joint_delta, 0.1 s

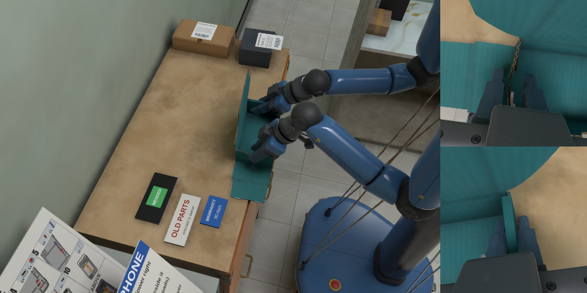R joints -23 -11 107 -20 -52 24, 505 -98 28, 73 2 -68, 8 -100 5, 14. L joints -23 -8 117 -12 -81 23, 466 103 61, 50 1 -87, 2 -100 0, 26. Torso joints 786. Base. Camera 379 818 1040, 16 -58 -80, -96 -27 1

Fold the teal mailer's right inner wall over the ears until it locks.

R498502494489499504491 L507501526513468493495 B500500500
